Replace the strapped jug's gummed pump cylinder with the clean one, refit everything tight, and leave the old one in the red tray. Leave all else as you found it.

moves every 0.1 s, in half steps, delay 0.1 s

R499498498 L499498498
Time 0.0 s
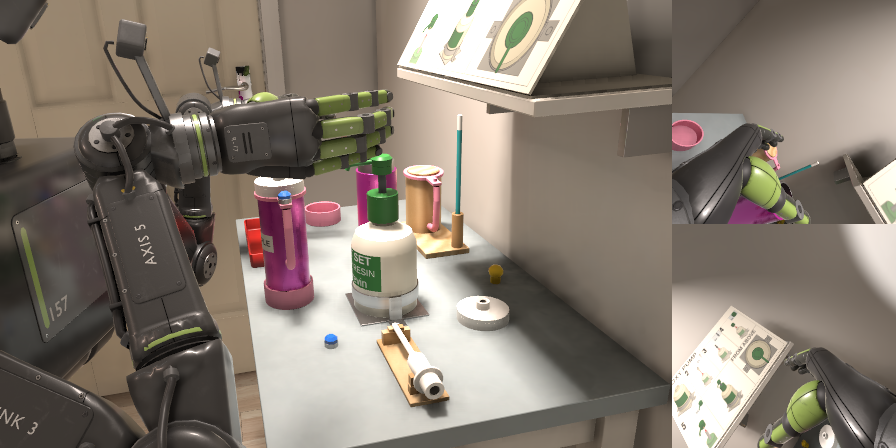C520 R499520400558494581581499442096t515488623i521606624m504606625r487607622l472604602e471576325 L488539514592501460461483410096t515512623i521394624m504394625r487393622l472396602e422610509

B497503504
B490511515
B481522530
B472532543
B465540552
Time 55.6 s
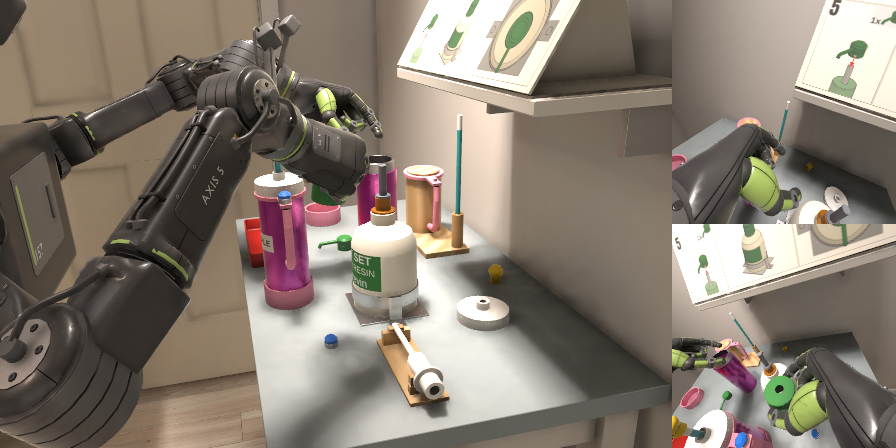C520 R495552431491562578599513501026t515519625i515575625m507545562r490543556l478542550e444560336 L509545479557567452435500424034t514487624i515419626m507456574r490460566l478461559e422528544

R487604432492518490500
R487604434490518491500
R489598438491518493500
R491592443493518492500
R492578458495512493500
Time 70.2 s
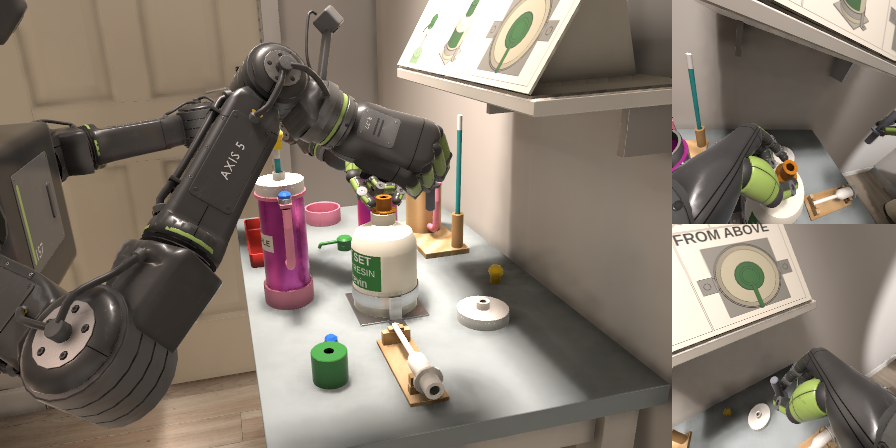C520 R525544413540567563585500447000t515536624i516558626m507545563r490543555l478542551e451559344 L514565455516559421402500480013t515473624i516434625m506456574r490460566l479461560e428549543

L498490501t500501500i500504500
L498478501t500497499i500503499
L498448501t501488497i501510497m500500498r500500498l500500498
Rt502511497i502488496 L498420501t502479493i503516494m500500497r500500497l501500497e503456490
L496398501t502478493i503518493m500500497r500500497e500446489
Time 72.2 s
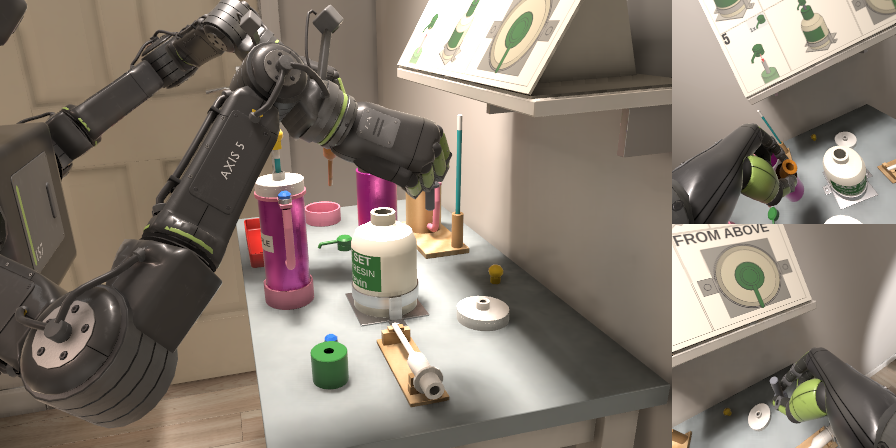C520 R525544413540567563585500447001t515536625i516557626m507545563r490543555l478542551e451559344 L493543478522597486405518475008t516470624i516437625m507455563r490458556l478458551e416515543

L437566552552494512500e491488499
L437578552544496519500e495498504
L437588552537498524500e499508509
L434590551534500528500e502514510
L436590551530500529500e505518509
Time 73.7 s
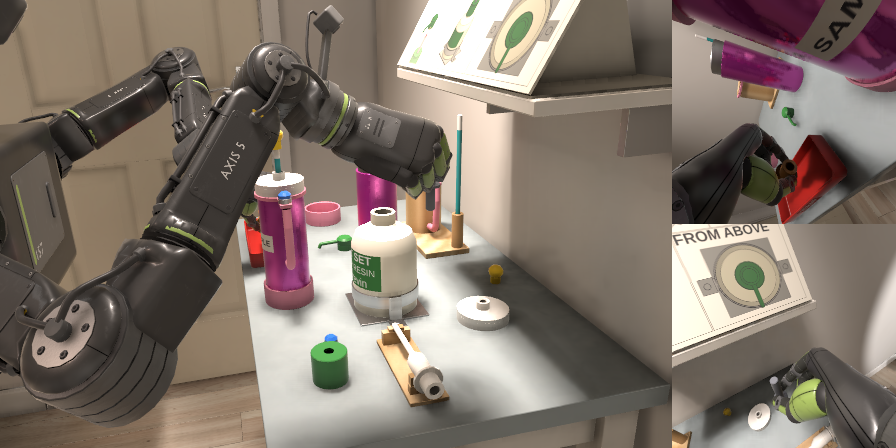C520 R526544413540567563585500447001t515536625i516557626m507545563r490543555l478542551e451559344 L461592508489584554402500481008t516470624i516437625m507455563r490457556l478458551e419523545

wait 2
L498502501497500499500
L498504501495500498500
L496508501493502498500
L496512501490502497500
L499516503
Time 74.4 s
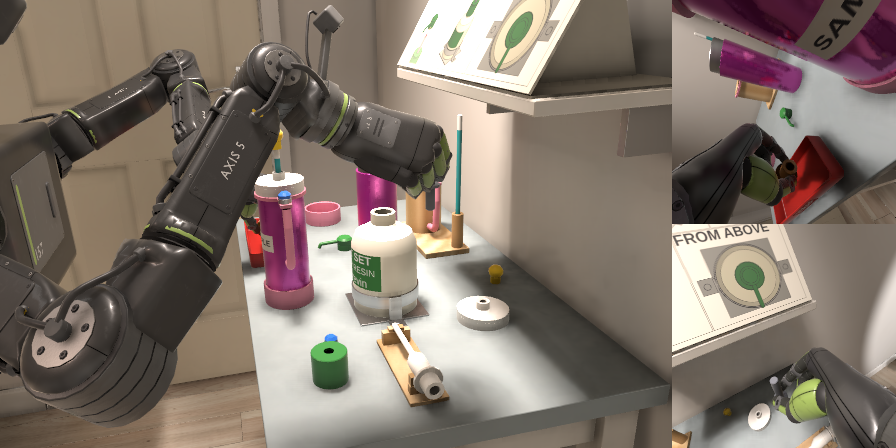C520 R526544413540567563585500447001t515536625i516557626m507545563r490543555l478542551e451559344 L461594508491586550402500481008t516470624i516437625m507455563r490457556l478458551e418524547

L499516503
L498520501
L497526499
L498526501
L498520501e506506498
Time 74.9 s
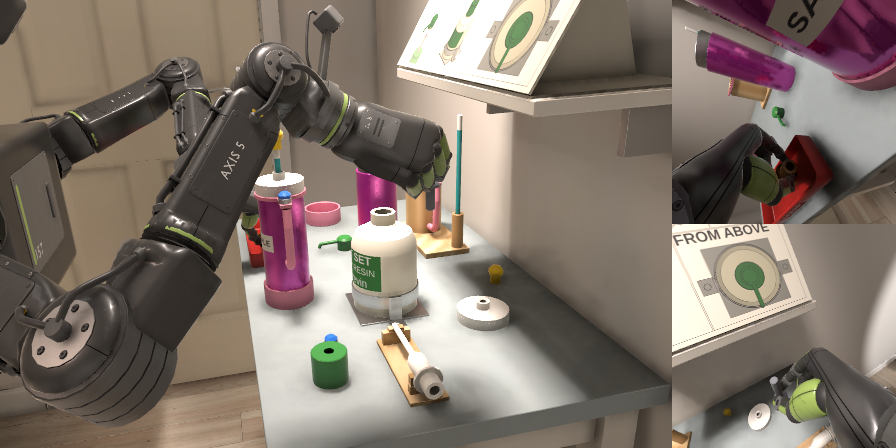C520 R526544413540567563585500447001t515536625i516557626m507545563r490543555l478542551e451559344 L461601508491587549402500481008t516470624i516437625m507455563r490457556l478458551e419529548

L498514501
L498510501
L498508501
L498506501
hold
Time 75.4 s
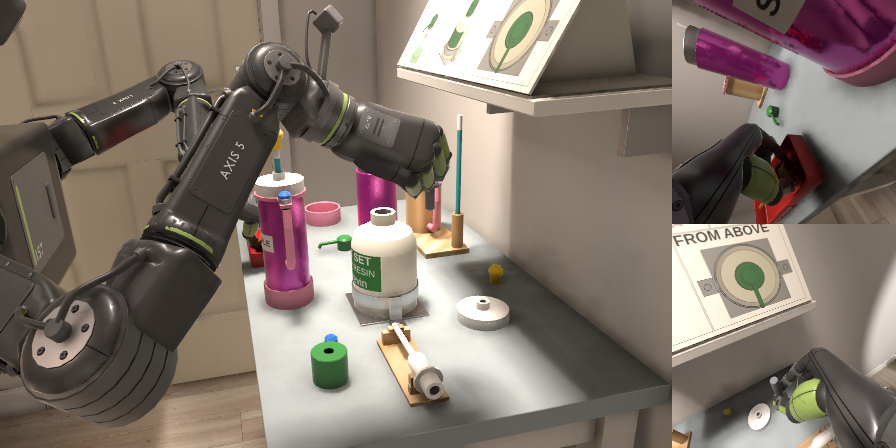C520 R525544413540567563585499447001t515536625i516557626m507545563r490543555l478542551e451559344 L461604508491587549402501481008t515470624i516437625m507455563r490457556l478458551e420529547

hold
hold
L498498501
hold
hold
hold
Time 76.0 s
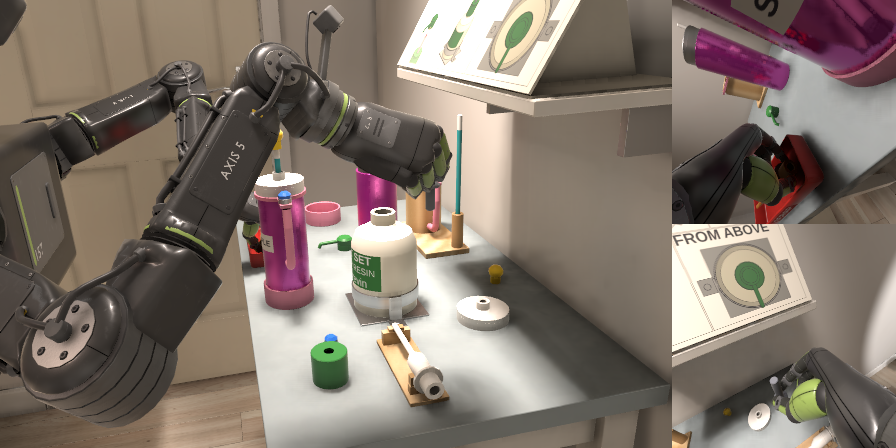C520 R526544413540567563585500447001t515536625i516557626m507545563r490543555l478542551e451559344 L461604508491587549402500481008t515470624i516438625m507455563r490457556l478458551e420530547

L498498501
hold
hold
hold
Lt502485495i502513496
Lt500496499i500504499
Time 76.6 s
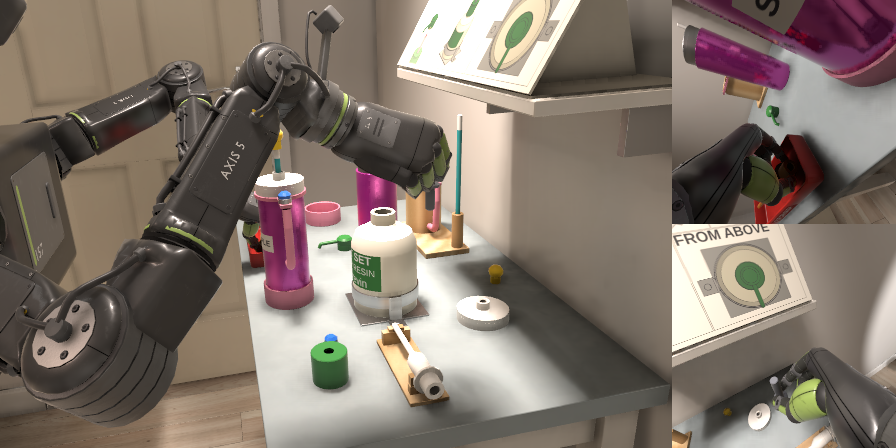C520 R525544413540567563585500447001t515536625i516557626m507545563r490543555l478542551e451559344 L461604508491587549402500481008t515470624i516437625m507455563r490457556l478458551e420529547

Lt500501500i500499500
L498496501t500501500
L498488501
L498468501
L498450501
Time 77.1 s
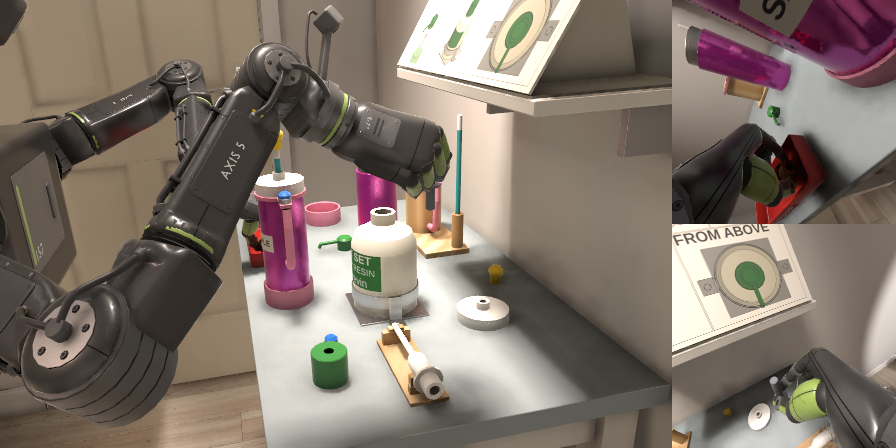C520 R526544413540567563585500447001t515536625i516557626m507545563r490543555l478542551e451559344 L461601508491587549402500481011t515472624i516436625m507455563r490457556l478458551e419528548

L498444501
L500446500
L506450493499502498500t500499500
L516448485499504496500e493472492
L527432475499506492500e495462482
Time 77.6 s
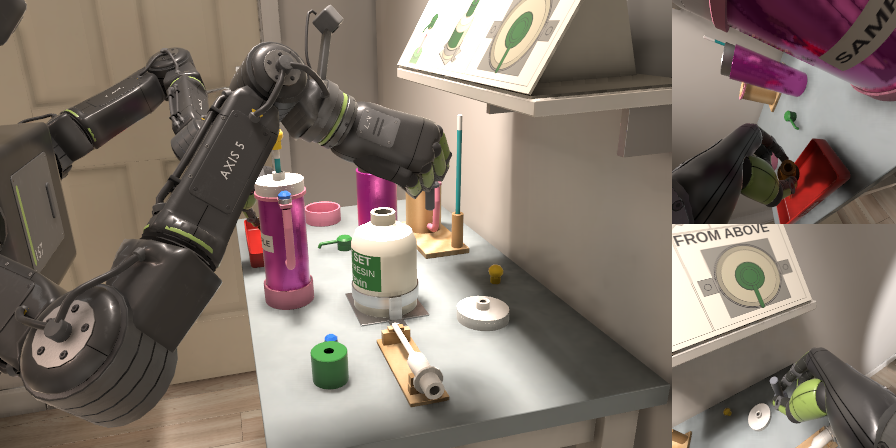C520 R525544413540567563585499447001t515536625i516557626m507545563r490543555l478542551e451559344 L463587506493587548401502483011t515472624i516436625m507455563r490457556l478458551e416521548

L536414465498508488500e497460475
L540402459498508488500e497460475
L542398458498508488500t500498499e498462473
L542398460497510486500i500501499e499464470
L544402459497508486500e500466468
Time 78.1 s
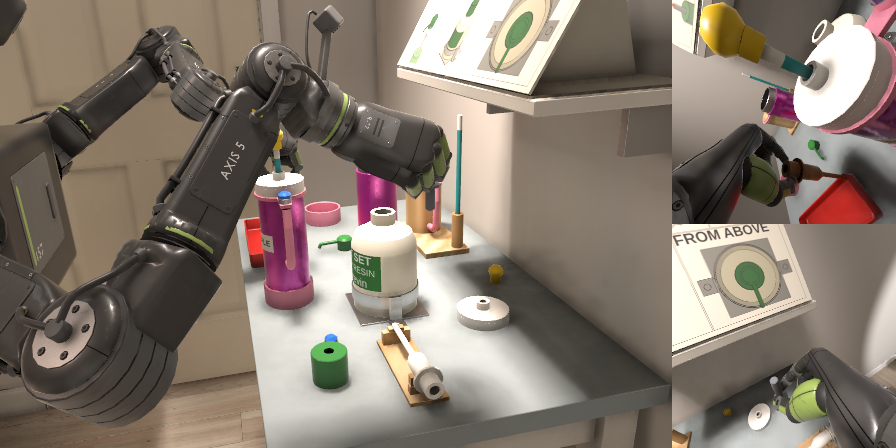C520 R526544413540567563585500447001t515536625i516557626m507545563r490543555l478542551e451559344 L473565497505588547401511490011t515471624i516435625m507455563r490457556l478458551e415513542

L550414457498504490500i500502500e512470454
L560432455502498493500t500499500i500498501m500501512r500503510l501503508e527478438
L576460453504486499500t500495499i500503499m500501510r500503509e549490410
L591486452506474504500t501491498i501508498m500500505r500501504l501501503e563506386
L592502454507472506500i501508498m500500497r500500497l501499498e563520375
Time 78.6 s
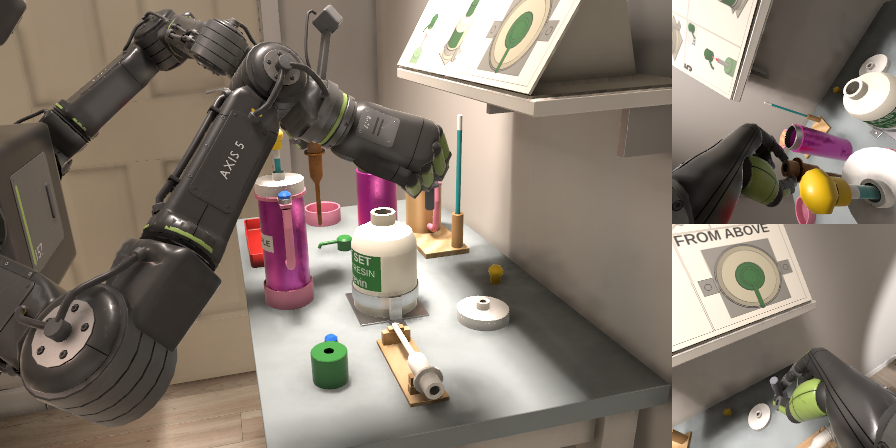C520 R525544413540567563585499447001t515536625i516557626m507545563r490543555l478542551e451559344 L492548483504588548403514483008t515469623i515436624m507456572r490460564l479461558e424506520

L577506462507474506500r500500497
L549504477505482502500t501494499i501506499m500500497r500500497l500500498
L522502491503492501500t500496499i500504499m500500497r500499497l500500498
L506500500t500497500i500502500
Lt500498500i500501500m500500499r500499499l500499499
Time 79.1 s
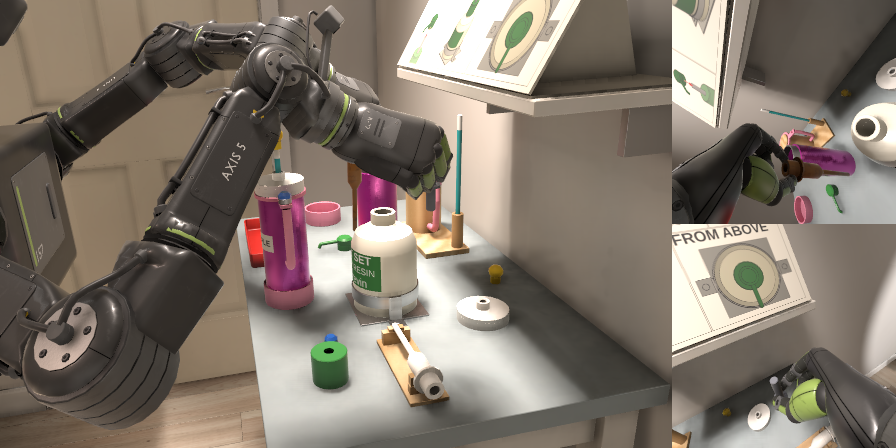C520 R526544413540567563585500447001t515536625i516557626m507545563r490543555l478542551e452559345 L504549476493586551405511470008t515469624i515436625m507456567r490459559l479460554e432511502

Lt500499500m499500501r500500501l500499501
Lt499500500i500501500m499500502r500500502l500500502
Li500500499m500500503r500500503
Li500499500m500500503r500501503l501501502
Lt500499500i500501500m500500503r500501503l501500502 B500497498
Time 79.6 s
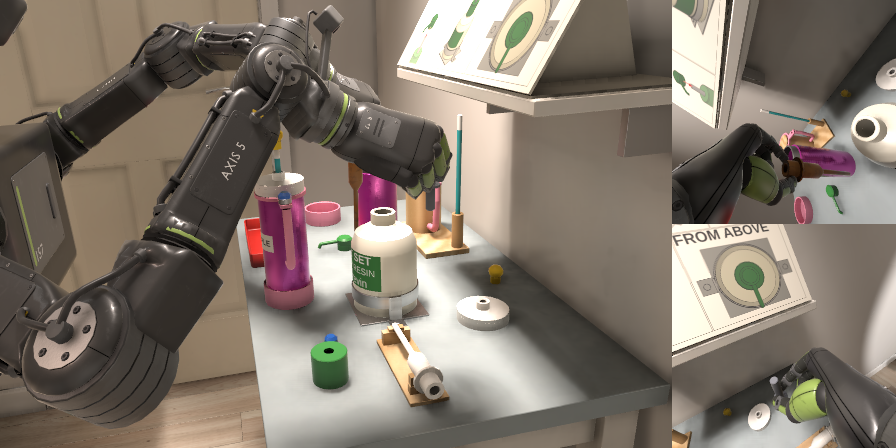C520 R526544413540567563585500447001t515536625i516557626m507545563r490543555l478542551e451559345 L505549476494586551405511470010t515470624i515434625m506457568r490459561l478460555e432511502

Lm500500503 B499488491
Lt501502500i500501500l500500502 B498475483
Lt500503500i499499500m500500502r500500502 B497464475
Lm500500502l500500502 B496455468
Lm500500502r500500502 B495448463
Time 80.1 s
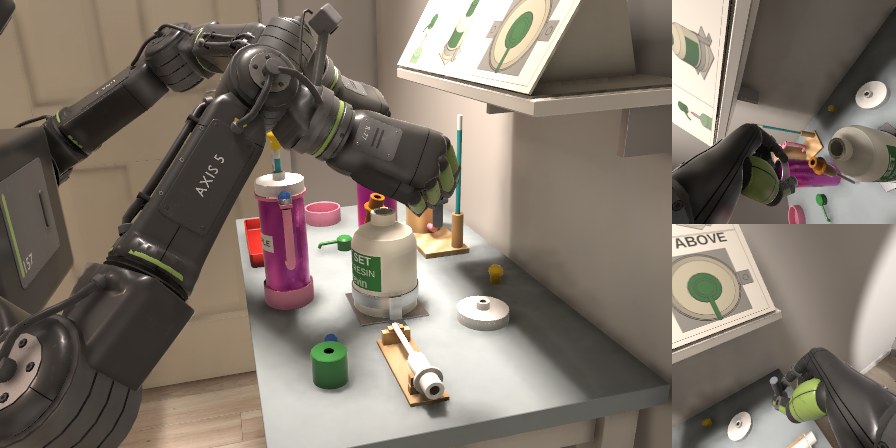C520 R525544387544567560581499441001t515536625i516557626m507545563r490543555l478542551e446559324 L508549452498586551403511477012t515472624i515434625m506457572r490460565l479460558e438511482

Lm500500502l500500501 B495444461
Ll500501501 B495444460
B494447461
B495451465
B496459471
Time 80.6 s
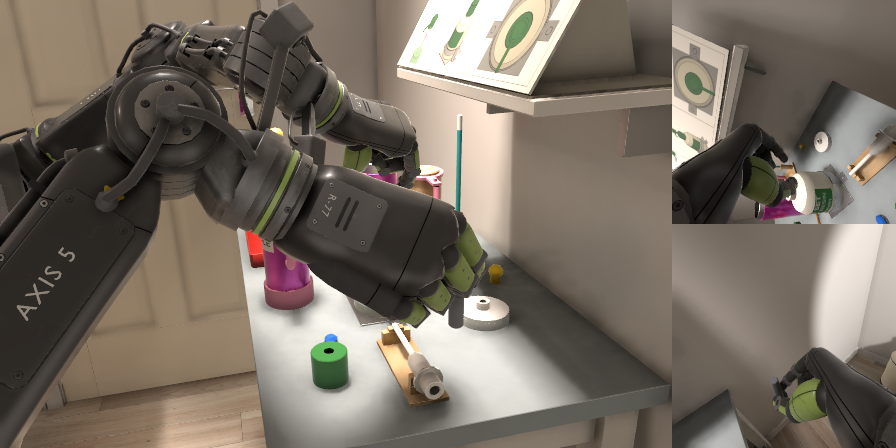C520 R518544340551567554573500431001t515536625i516557626m507545563r490543555l478542551e434559292 L511549406504586551401511490012t515472624i515433625m507457574r490460566l479461560e444511450

B497469478
B498481486
B500492494
hold
hold
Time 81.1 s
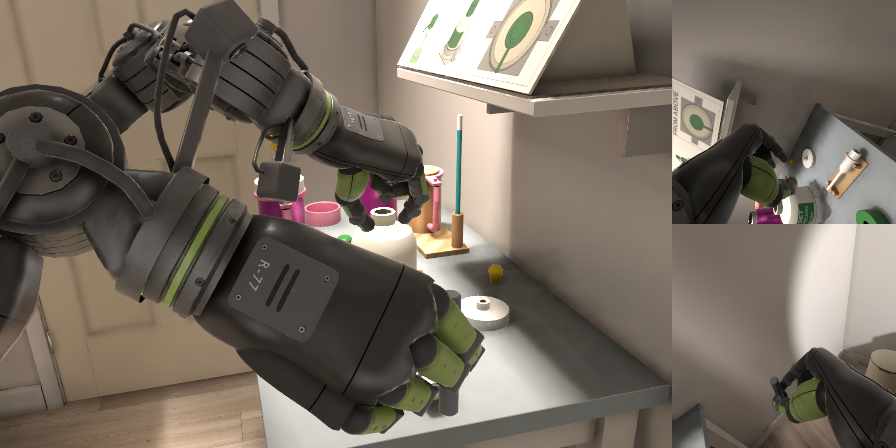C520 R513544320555567551569500427001t515536625i516557626m507545563r490543555l478542551e425559273 L510549387507586551401511495012t515472624i515433625m507457574r490460566l479461560e446511431

hold
hold
hold
hold
hold
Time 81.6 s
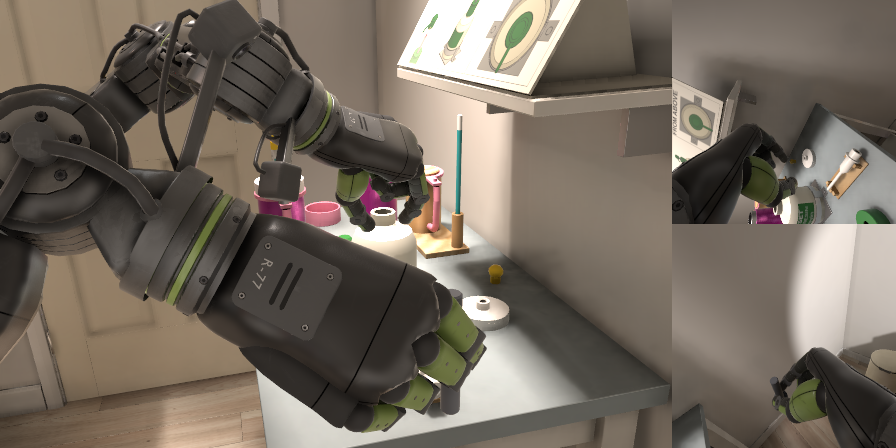C520 R514544320555567551568500427001t515536625i516557626m507545563r490543555l478542551e424559273 L510549387507586551401511495012t515472624i515433625m507457574r490460566l479461560e446511430

hold
hold
L500504500499498498500
L506516498500496496500e512522491
L516544492502494493500e524552484
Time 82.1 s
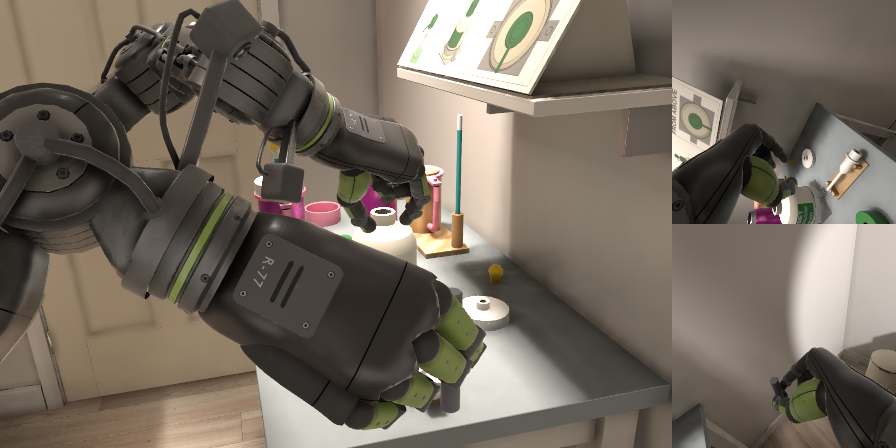C520 R514544320555567551569500427001t515536625i516557626m507545563r490543555l478542551e425559273 L510550387508586551401512494012t515472624i515433625m507457574r490460566l479461560e446512430

L525570486502488489500e531578475
L532588483502486484500e531594464
L534592483502484484500e523602459
L526580490501488487500e515586466
L515566499501492491500e507560480
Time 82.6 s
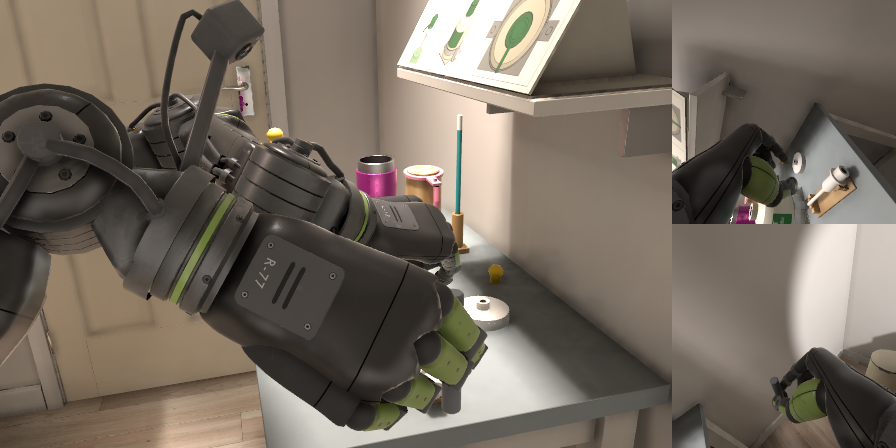C520 R514544320554567551569500427001t515536625i516557626m507545563r490543555l478542551e425559273 L518571382511584553404523483012t515472624i515433625m507457574r490460566l479461560e453532423

L507560506e507552497
L502560512e509550507
L501558515
L501552513
L499532509
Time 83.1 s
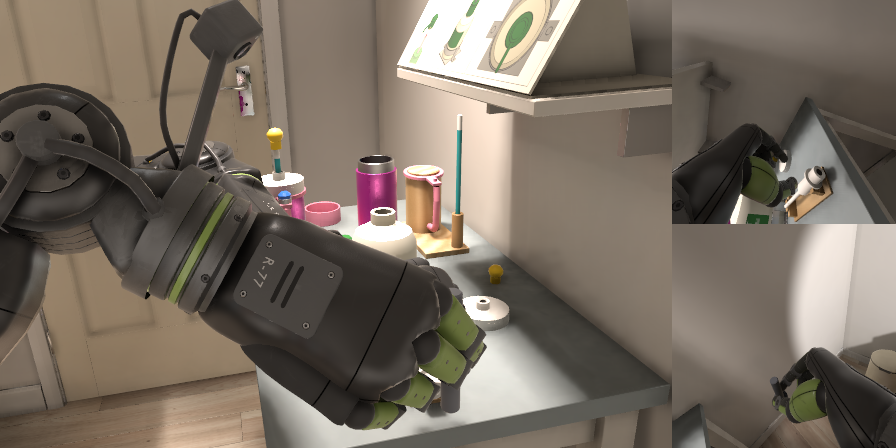C520 R514544320554567551569500427001t515536625i516557626m507545563r490543555l478542551e425559273 L520587384512584553405525481012t515472624i515433625m507457574r490460566l479461560e455546422

L498516505
hold
L499500503
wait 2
Lt500507500i500494500
L499500503t500509500i500491500
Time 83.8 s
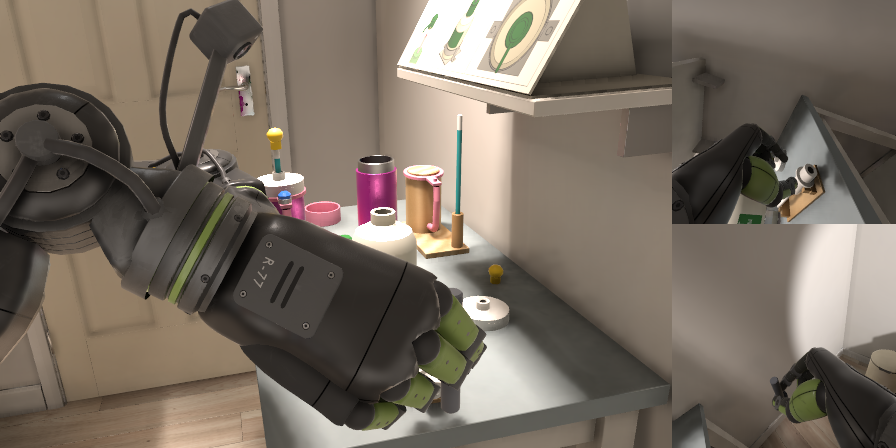C520 R514544320554567551569500427001t515536625i516557626m507545563r490543555l478542551e425559273 L521591385512584553405526481012t515472624i515433625m507457574r490460566l479461560e456549423

L500506504
L502514506i500496500
L502516506e502522499
L502516506501500497500e499528498
L503516507e500522500
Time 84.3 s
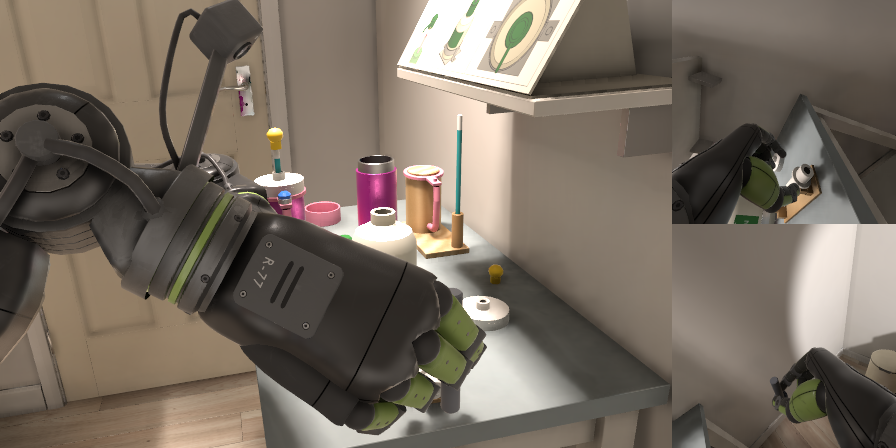C520 R514544320554567551569500427001t515536625i516557626m507545563r490543555l478542551e425559273 L521593385512584553405525481025t515481624i515425625m507457574r490460566l479461560e456551424

L503516507e500514500
L501520508e500512500
L499520509
L499522509
L499520509
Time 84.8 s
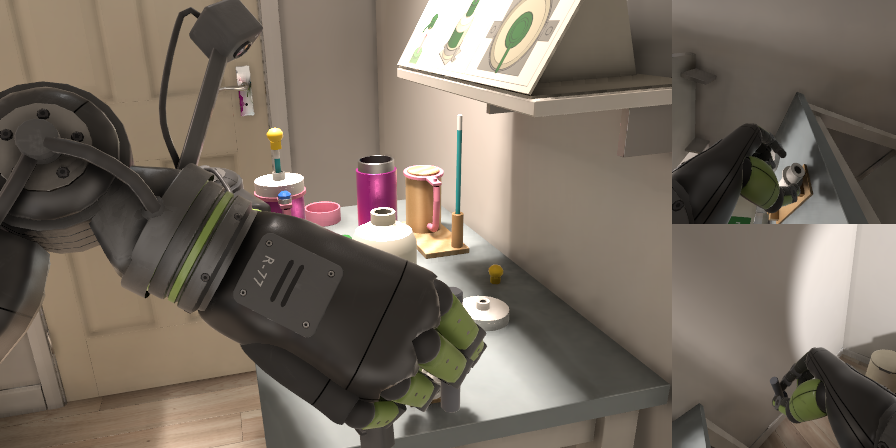C520 R514544320555567551569500427001t515536625i516557626m507545563r490543555l478542551e425559273 L522599387513584554406527481025t515481624i515425625m507457574r490460566l479461560e456556425

L498512507
L497506503
hold
hold
L499498503
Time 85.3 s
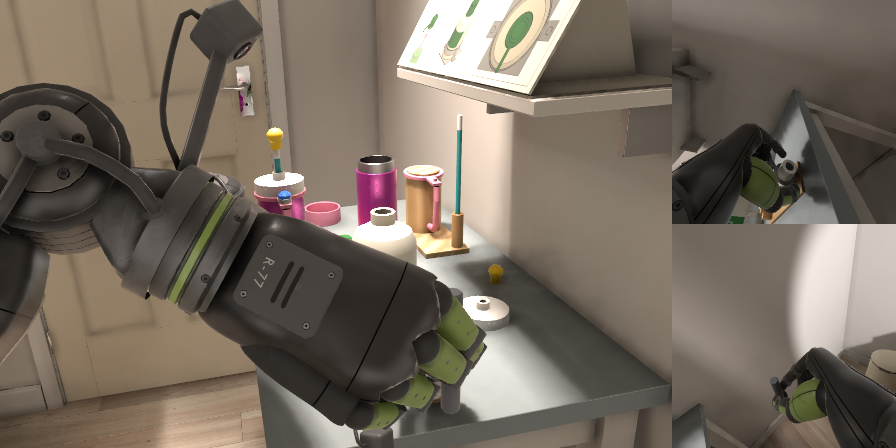C520 R514544320554567551569500427001t515536625i516557626m507545563r490543555l478542551e425559273 L522602388513583554406527481025t515481624i515425625m507457574r490460566l479461560e456557425

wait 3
L498496501498500501500t500494500i500505500
L496494501496502501500
L496494501496502500500i500505500
Lt500496500i500505500
Lt500497500i500505500
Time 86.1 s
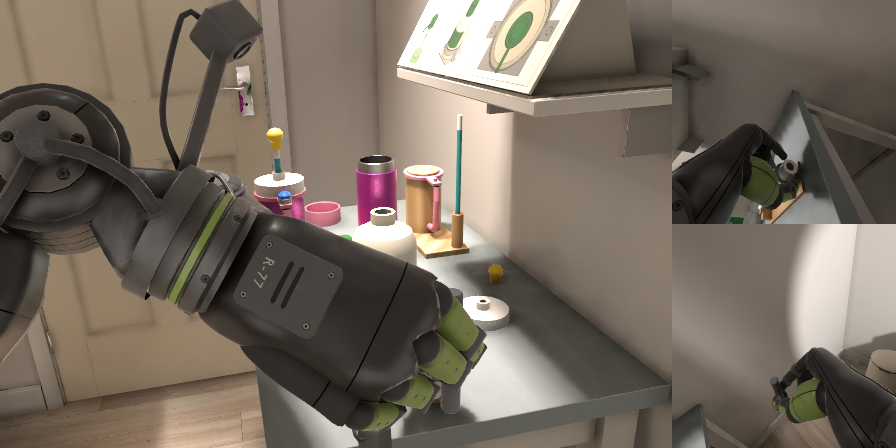C520 R514544320554567551569500427001t515536625i516557626m507545563r490543555l478542551e425559273 L522602388513585552405526481018t515476624i515429625m507457574r490460566l479461560e456557426

L499498503498500501500t500497500i500505500
Lt500496500i500505500
Lt500496500i500505500
Lt500496500i500505500
Lt500498499i500504499
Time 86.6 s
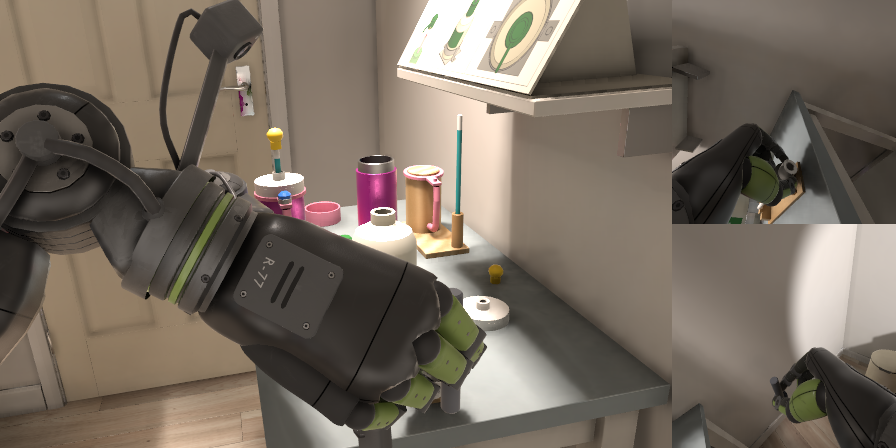C520 R514544320554567551569500427001t515536625i516557626m507545563r490543555l478542551e425559273 L522602388513585551405526481010t515471624i515436626m507457574r490460566l479461560e457557427

L499492503t501490497i502511496m500500498r500500498l500499498
L498486501t502482494i503518493m500500497r500500497l501500497
L498472501t502479493i503520493m500500497l501500497
L496460501t502479493m500500497r500500497l501499497
L499456503m500500497r500500497l501500497
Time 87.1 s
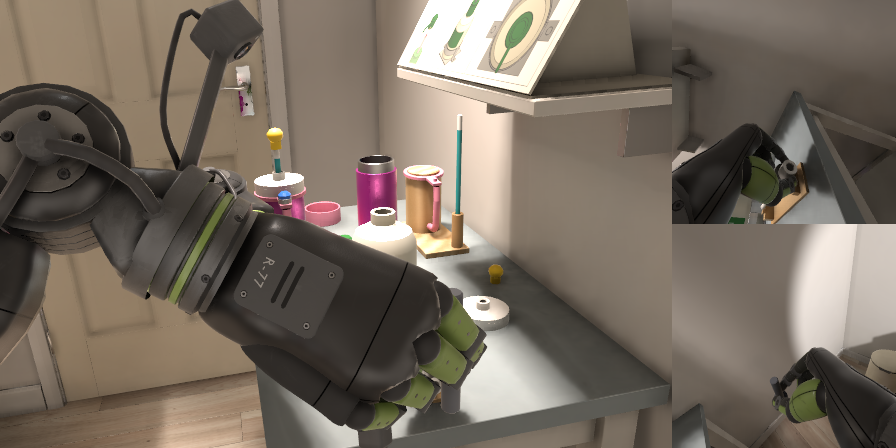C520 R514544320554567551569500427001t515536625i516557626m507545563r490543555l478542551e425559273 L522599388513585551405525481007t515470624i515438625m507457572r490460563l479461557e457556427

L498458501497500499500m500500497l500500498
L495450491490498495500m500500497r500500497l500500498
L489434483480496493500e499466509
L485412473470496488500m500500497r500499497l500499498e499454513
L483392468462496485500e497438514
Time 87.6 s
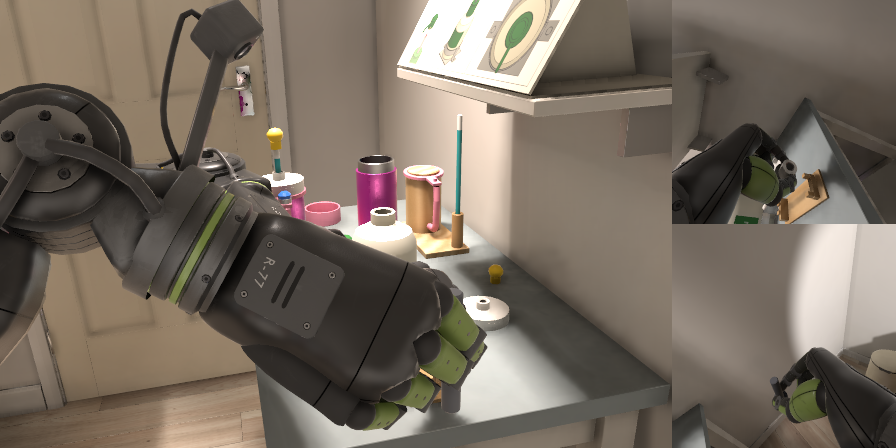C520 R514544320554567551569500427001t515536625i516557626m507545563r490543555l478542551e425559273 L521586385515588545406527478007t515470624i515438625m507456567r491460559l479460554e457549428

L483384466458494486500m500500497l500499498e493436509
L482382464457494484500r499499499e491444505
L481384462457494484500e491454499
L482384464457494484500i504520492m500499499r499499499l500499499e489454498
L482384464457494484500e483440494
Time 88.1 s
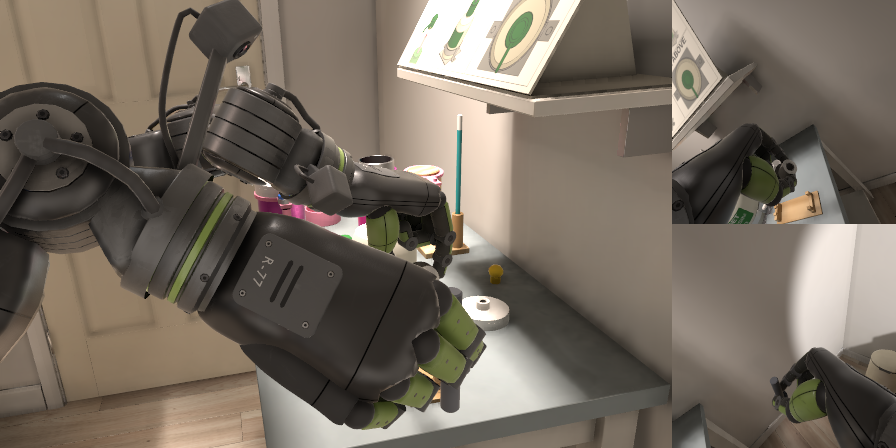C520 R514544320554567551569500427001t515536625i516557626m507545563r490543555l478542551e425559273 L517554373527596507412528461007t515470624i515438625m507456564r490458557l478459551e455532431

L482386464457494484500e475426497
L483394468460496485500e470422499
L485406473465496488500e467430498
L489436483477496492500e473452497
L492464490487498494500e486474497
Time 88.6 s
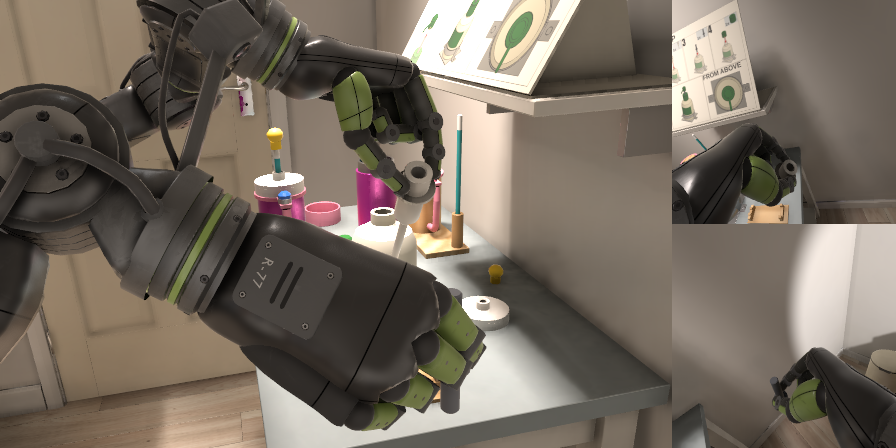C520 R514544320555567551569500427001t515536625i516557626m507545563r490543555l478542551e425559273 L514529364538590478417523449008t514470624i517438625m507455563r490458556l478458551e449516431

L497486499e496492500
Lt504480493m500499499r500499500
hold
hold
B500501501
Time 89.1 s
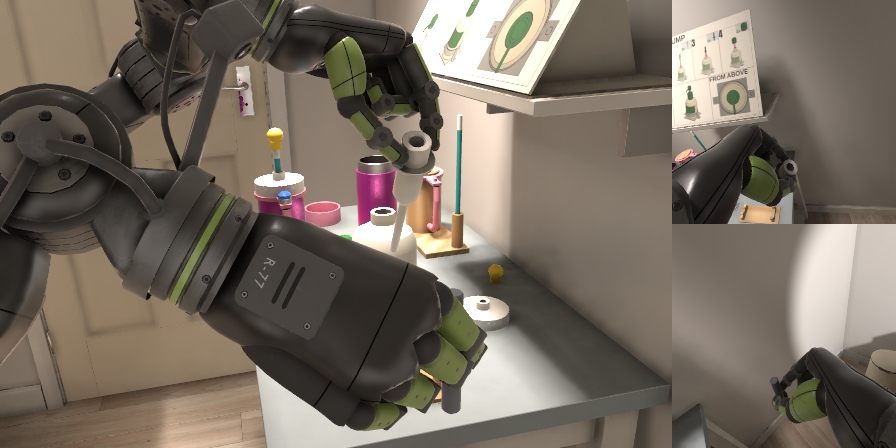C520 R514544320554567551569500427001t515536625i516557626m507545563r490543555l478542551e425559273 L513524362540587473418522447008t515470624i517438625m507455563r490458556l478458551e447512431

B500507505
B501520514
B501534524
B501546532
B500556538
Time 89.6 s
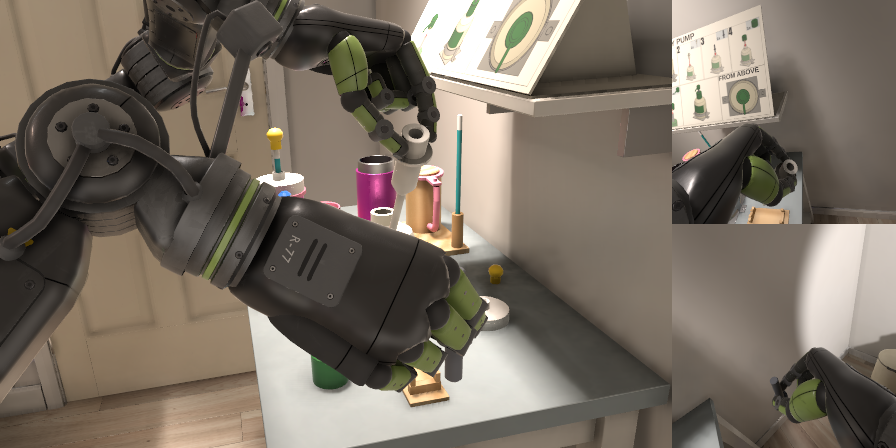C520 R517544332553566553571500430001t515536625i516557626m507545563r490543555l478542551e430559284 L514524374542588475420522444008t516470624i517438625m507454562r490457556l478458551e446512442

B500561542
B500561543
L495496491t504480493 B500559542
B501553537
B501543530
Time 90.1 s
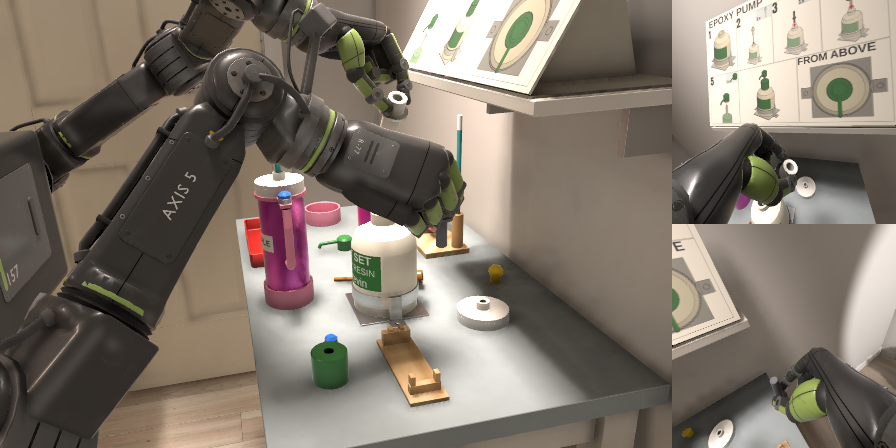C520 R524544389544567560581499442001t515536625i516557626m507545563r490543555l478542551e445559325 L515524430545587481429522433008t516470624i517438625m507454562r490457556l478458551e437512484

B501532522
B500517512
hold
hold
hold
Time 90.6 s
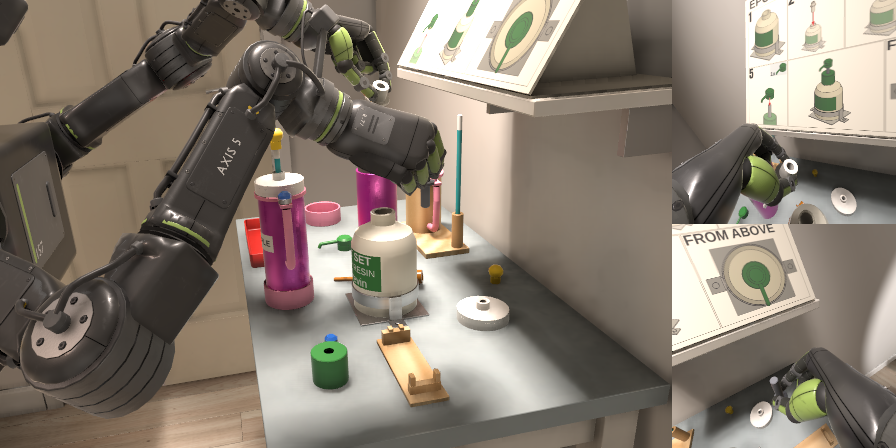C520 R524544415540567563585499447001t515536625i516557626m507545563r490543555l478542551e450559345 L513524455546587484434521428008t517470624i517438625m507454562r490457556l478458551e432512503

hold
hold
hold
hold
hold
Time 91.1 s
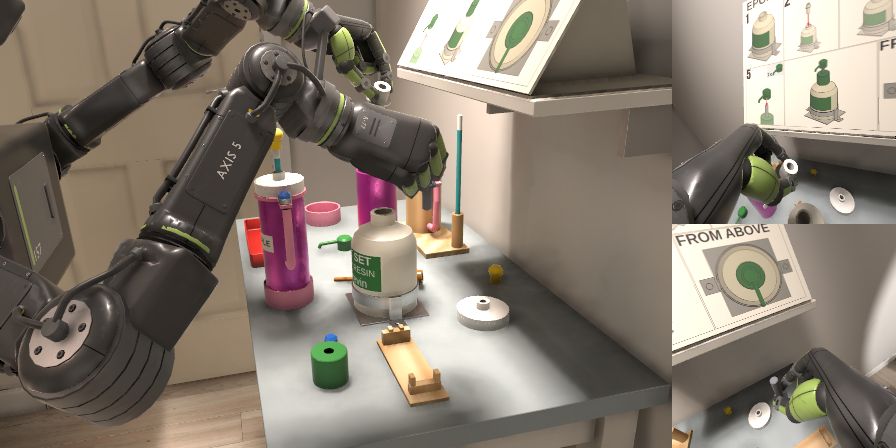C520 R525544413540567563585499447001t515536625i516557626m507545563r490543555l478542551e451559345 L513524454546587484434522428008t517470624i517438625m507454562r490457556l478458551e432512503

hold
hold
L497498503496504500500
L498498505491510499500
L499500509481520496500
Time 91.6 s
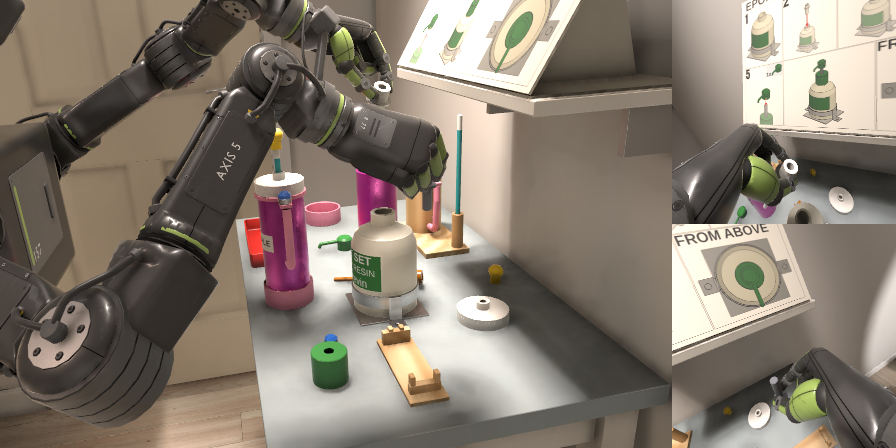C520 R525544413540567563585500447001t515536625i516557626m507545563r490543555l478542551e450559345 L513524453546587483433521428008t517470624i517438625m507454562r490457556l478458551e432513503

L500502511470532494500
L499502513461540494500
L499502513458544492500
L501502513458546492500
L502502510458546492500
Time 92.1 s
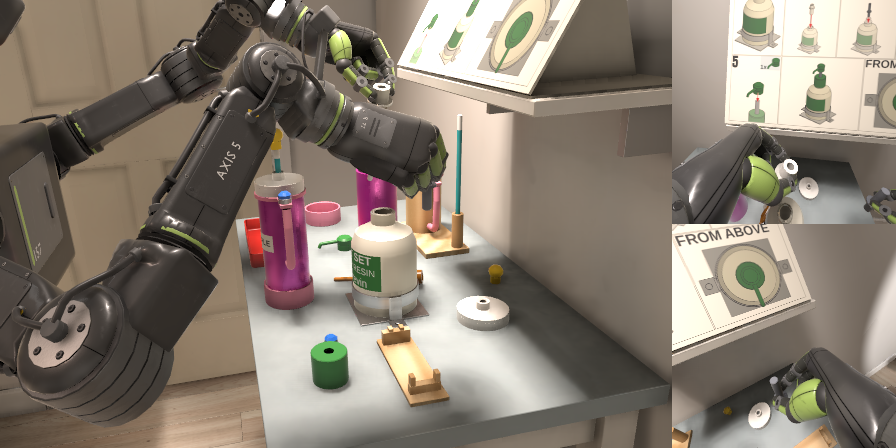C520 R525544413540567563585499447001t515536625i516557626m507545563r490543555l478542551e450559345 L513524454539576448416507447008t517470624i517438625m507454562r490457556l478458551e432523523

L501502508458544492500
L501502508465538492500
L500506506476524494500e499542520
L499510503487512499500
L496512501
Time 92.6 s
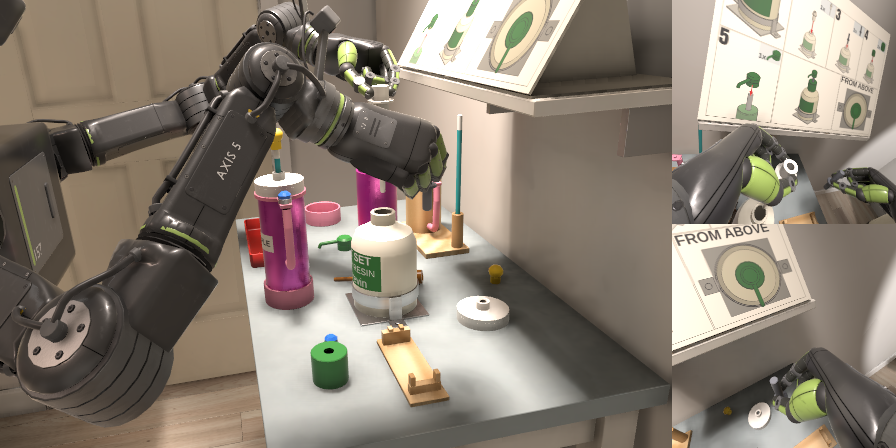C520 R525544413540567563585500447001t515536625i516557626m507545563r490543555l478542551e450559345 L513524455519552417402501478008t517470624i517438625m507454562r490457556l478458551e431540535

L496512501
L498506501
hold
hold
hold
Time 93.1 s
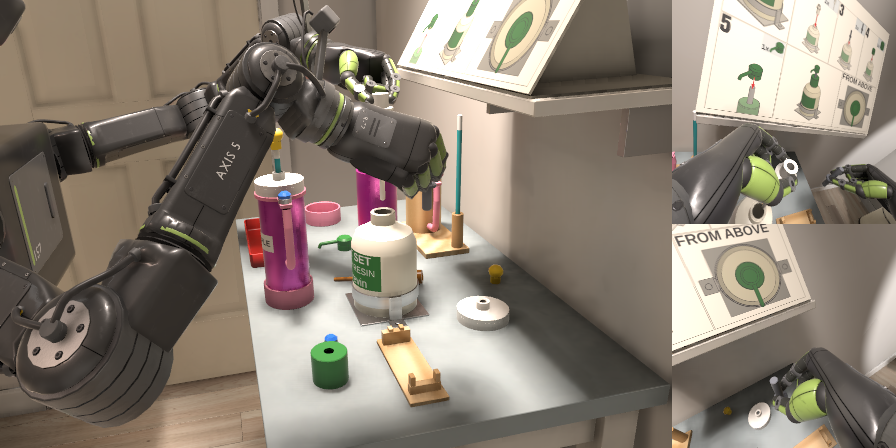C520 R525544413540567563585500447001t515536625i516557626m507545563r490543555l478542551e450559345 L513527455517550415402500480008t517470624i517438625m507454562r490457556l478458551e431542536

L496500501
L496504501502500499500
L496510501504500499500
L498516501504500500500t504480493
L499518503
L498522501502500499500
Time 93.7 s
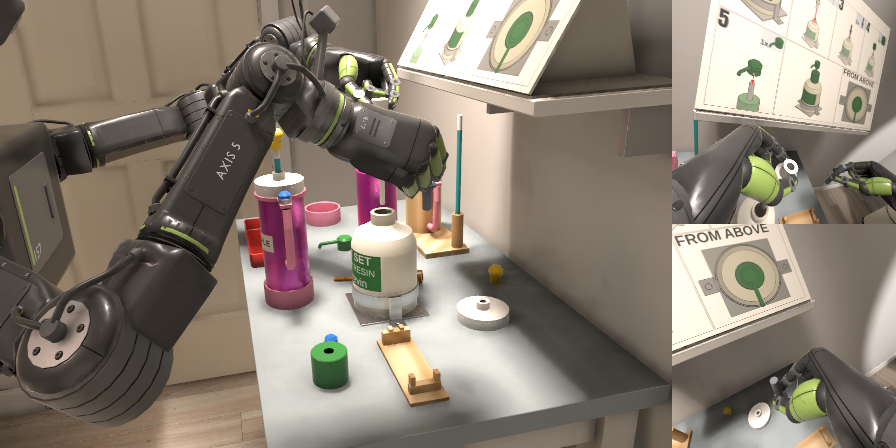C520 R525544413540567563585500447001t515536625i516557626m507545563r490543555l478542551e450559345 L513529455518552416402500480008t517470624i517438625m507454562r490457556l478458551e431543536

L496540501
L496560501
L497570503
L496568501e491538514
L496556501t501480493e495528508
